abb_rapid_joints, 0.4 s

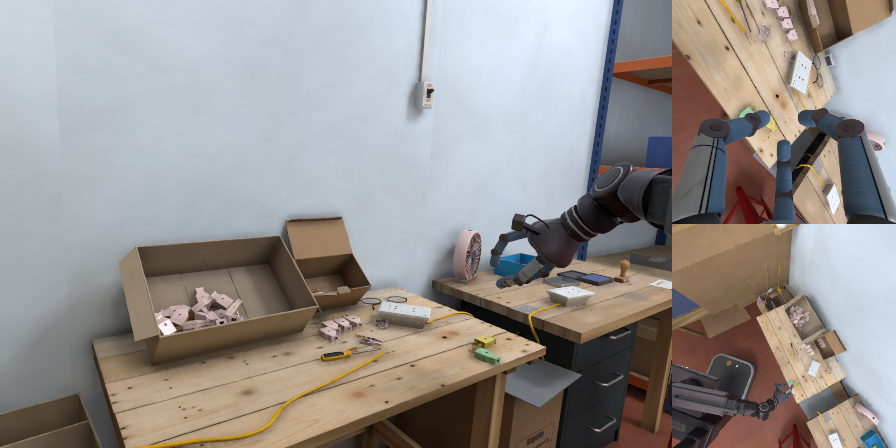R joints 82 28 28 35 -58 7, 254 -604 183, 55 -46 -70, -28 -89 36, 38, tips 0 -27 146, 23 13 146, -23 13 146. Torso joints 425. Camera 438 244 392, 17 -97 -16, -98 -18 5
MoveAbsJ [82.1,28.2,28.2,34.7,-58.1,7.1], vmax, fine, tool0;
g_MoveTo 38.0;
Set_thumb [0.0,-26.9,146.4];
Set_index [23.4,13.5,146.5];
Set_middle [-23.5,13.5,146.4];
Set_torso [425.1];

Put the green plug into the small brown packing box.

MoveAbsJ [82.1,28.1,28.1,34.8,-58.1,7.0], vmax, fine, tool0;
g_MoveTo 37.8;
Set_thumb [0.0,-26.9,146.2];
Set_index [23.0,14.0,146.8];
Set_middle [-23.0,13.9,146.8];
Set_torso [377.2];
